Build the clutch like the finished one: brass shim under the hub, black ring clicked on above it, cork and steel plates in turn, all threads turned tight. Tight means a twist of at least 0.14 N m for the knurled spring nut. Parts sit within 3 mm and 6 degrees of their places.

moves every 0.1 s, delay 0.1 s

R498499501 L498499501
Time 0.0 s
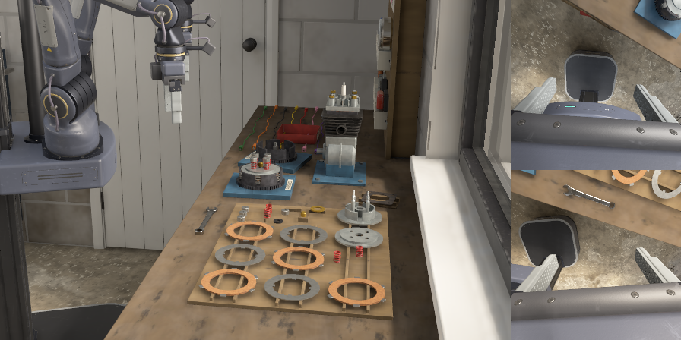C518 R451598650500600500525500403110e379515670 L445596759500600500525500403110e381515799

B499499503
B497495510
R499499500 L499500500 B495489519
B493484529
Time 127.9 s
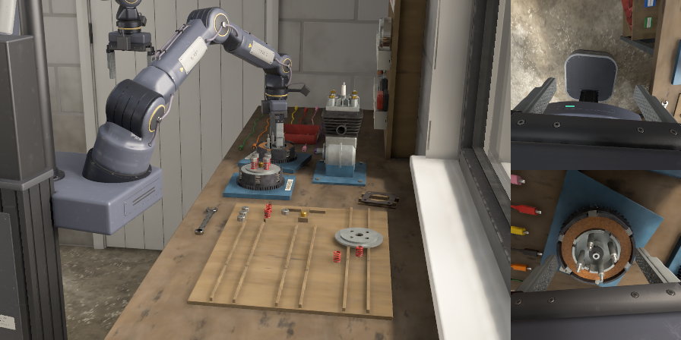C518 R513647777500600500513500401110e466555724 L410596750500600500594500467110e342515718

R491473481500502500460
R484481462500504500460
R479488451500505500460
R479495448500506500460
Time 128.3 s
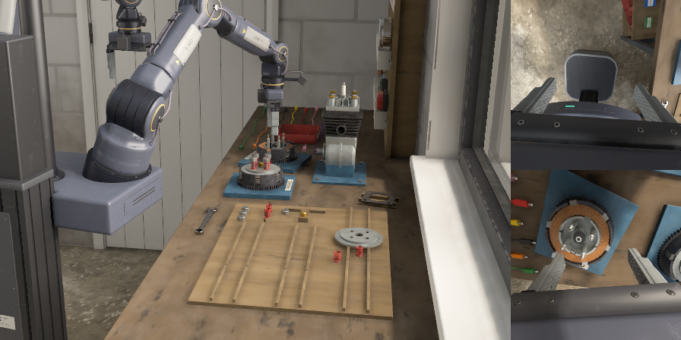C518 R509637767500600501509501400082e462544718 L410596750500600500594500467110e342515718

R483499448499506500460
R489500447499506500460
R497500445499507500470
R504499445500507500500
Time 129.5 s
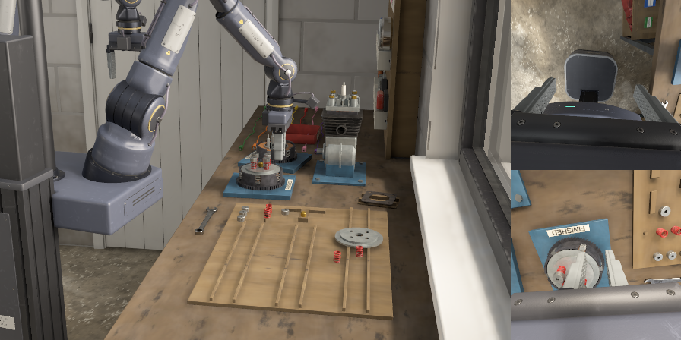C518 R515638699500600500479500402026e464522682 L410596750500600500594500467110e342515719

R514505448499507500500
R513506448500506500500
R514509447500506500500
R513512450500506499500
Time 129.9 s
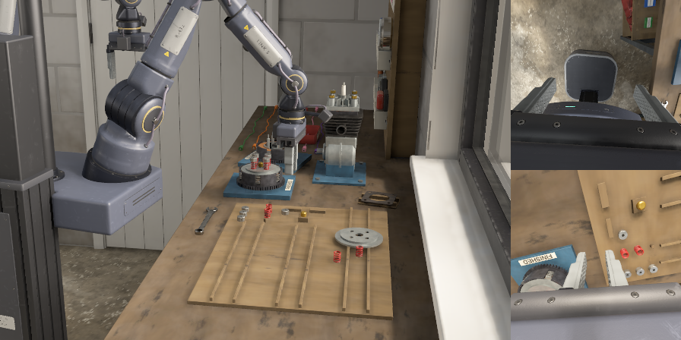C518 R521641677500600500470500405026e469523675 L410596750500600500594500467110e342515719

R513518452500506499500
R511522457500505500500
R507524470499504500500
R503522484499503500500
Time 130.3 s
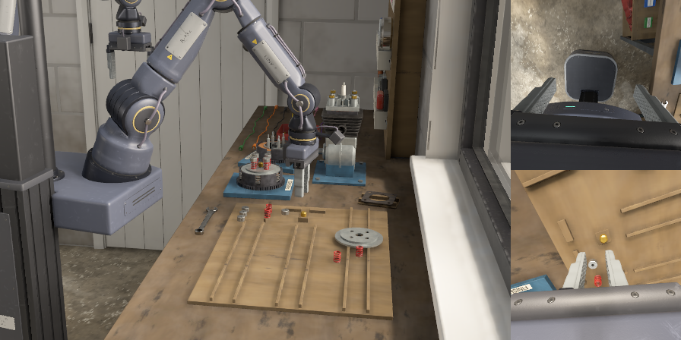C518 R527650658500600500462500407026e478529672 L410596750500600500594500467110e342515719

R500513494
hold
hold
hold
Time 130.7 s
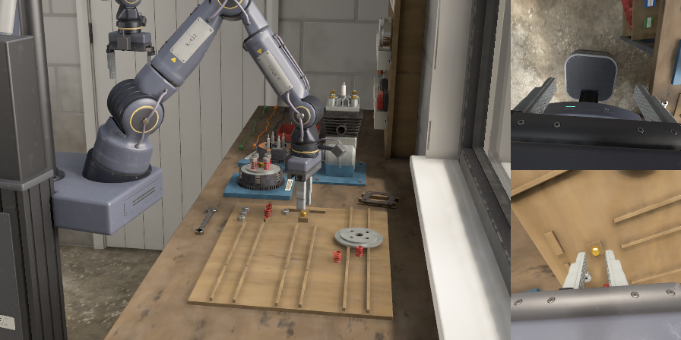C518 R527655655500600500460500408026e483533672 L410596750500600500594500467110e342515719

hold
R499503500
R500506499
R500509499
R499510499
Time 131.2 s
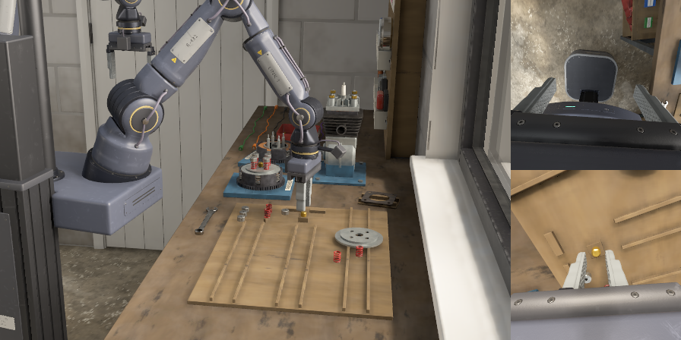C518 R527656655500600500461500408026e484534672 L410596750500600500594500467110e342515719

R499509500
R499506500
hold
R499500499
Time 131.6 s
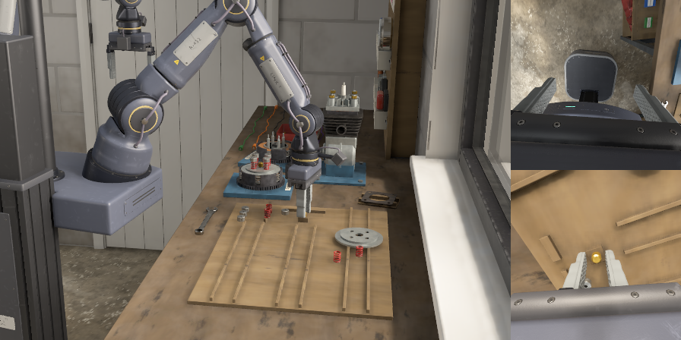C518 R527660655500600500460499408026e487536673 L410596750500600500594500467110e342515719

R499499499501500499482
hold
hold
hold
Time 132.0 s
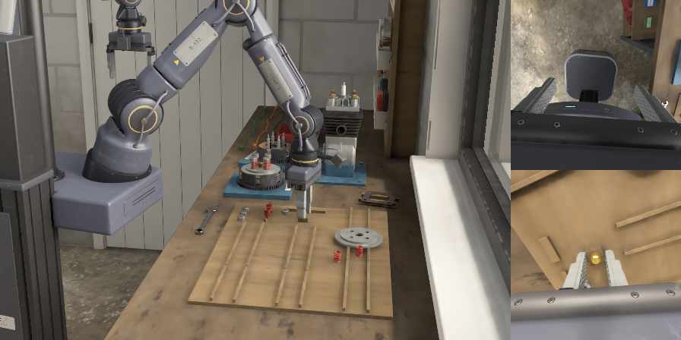C518 R528660655500600500460500408024e487536672 L410596750500600500594500467110e342515719

hold
hold
R498499500500500500495
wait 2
R499491500
